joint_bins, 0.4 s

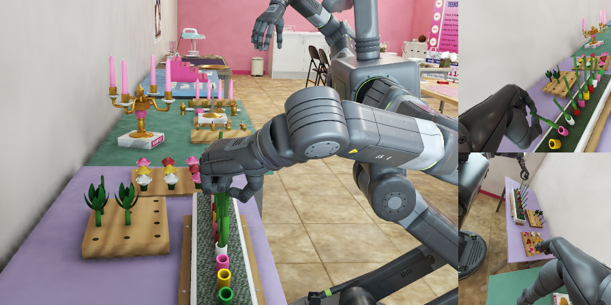R joints 37 110 15 110 145 -89 -27, 289 -328 397, 0 0 -100, 50 86 0, 96, tips 15 -12 123, 21 106 124, 4 106 125, -13 107 122, -28 104 102. L joints 124 95 -98 67 131 -81 -45, 406 594 228, 13 -36 -92, -90 35 -26, 0, tips 18 -35 106, 19 -53 108, 7 -44 65, -10 -42 58, -22 -41 52. Torso joints 181. Base. Camera 385 1259 501, 2 -96 -29, -100 -3 3

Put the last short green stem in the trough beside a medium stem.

128 127 127 129 127 128 128 255 128 128 128 128 128 128 128 128 128 128 128 128 128 128 128 147 133 99 137 129 138 125 0 128 128 128 128 128 128 128 128 128 128 128 128 128 128 128 129 128 128 128
